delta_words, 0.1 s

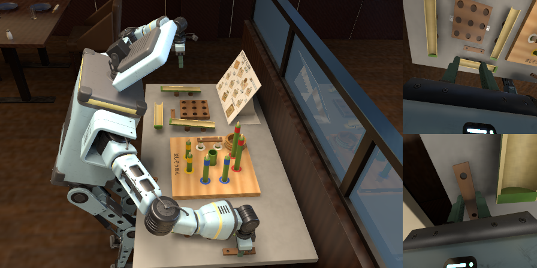R 211 1179 711, 0 100 0, -7 0 100, 25. L -65 875 1632, 7 100 -4, 8 -5 -100, 42. Base. Camera 1193, 3 64 77, 100 -5 0

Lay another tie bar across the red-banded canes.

R up 10 tipaway 0 close 25 B500500500
